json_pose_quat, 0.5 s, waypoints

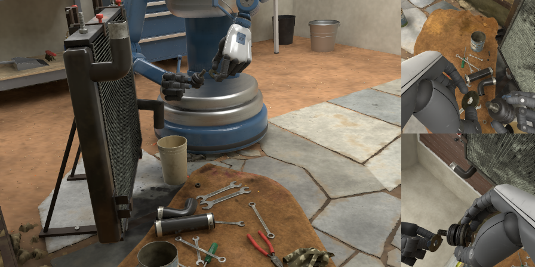R 610 89 485, 48 87 8, 84 -49 24, 44, tips 21 34 176, 34 99 177, 9 98 177, -14 61 79, -31 59 72. L 629 178 521, -15 -55 -82, -88 -30 36, 18, tips 24 -39 155, 24 -94 158, 9 -64 89, -15 -61 80, -31 -60 72. Camera 2071 504 942, -88 -24 -40, -24 97 -6
{"right": {"position": [0.610, 0.089, 0.485], "rotation": [0.293, -0.537, -0.414, -0.674], "gripper": 0.044, "thumb": [0.021, 0.034, 0.176], "index": [0.034, 0.099, 0.177], "middle": [0.009, 0.098, 0.177], "ring": [-0.014, 0.061, 0.079], "little": [-0.031, 0.059, 0.072]}, "left": {"position": [0.629, 0.178, 0.521], "rotation": [0.284, 0.800, -0.521, 0.089], "gripper": 0.018, "thumb": [0.024, -0.039, 0.155], "index": [0.024, -0.094, 0.158], "middle": [0.009, -0.064, 0.089], "ring": [-0.015, -0.061, 0.080], "little": [-0.031, -0.060, 0.072]}}

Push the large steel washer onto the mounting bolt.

{"right": {"position": [0.609, 0.088, 0.486], "rotation": [0.293, -0.537, -0.413, -0.675], "gripper": 0.029, "thumb": [0.027, 0.074, 0.163], "index": [0.030, 0.076, 0.171], "middle": [0.009, 0.080, 0.171], "little": [-0.030, 0.059, 0.073]}, "left": {"position": [0.624, 0.158, 0.551], "rotation": [0.315, 0.860, -0.391, 0.093], "gripper": 0.004, "thumb": [0.025, -0.055, 0.149], "index": [0.027, -0.078, 0.150], "middle": [0.009, -0.064, 0.090]}}
